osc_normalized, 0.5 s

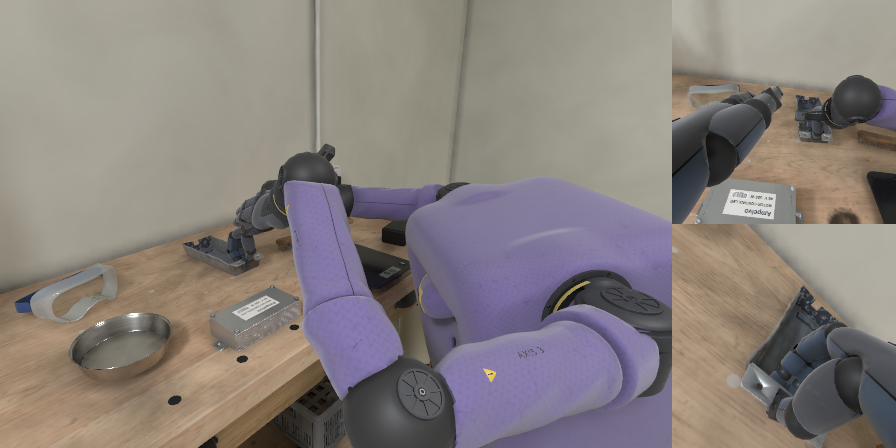R 625 -262 906, 1 1 -100, 73 -68 0, 1, tips 17 33 104, 26 50 106, 7 50 106. L 510 -35 1080, -30 -63 -72, -92 39 4, 26, tips 51 -88 64, 26 -129 85, 7 -129 85. Camera 483 627 1321, -8 -94 -34, -100 8 1

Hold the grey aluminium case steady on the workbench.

[0.003, 0.001, 0.035, 0.000, 0.000, 0.000, 0.70, -0.001, -0.045, 0.004, 0.000, 0.035, 0.004, 0.000, 0.038, 0.004, 0.000, 0.000, 0.000, 0.000, 0.000, 0.000, 0.37, 0.000, 0.000, 0.000, 0.000, 0.000, 0.000, 0.000, 0.000, 0.000]
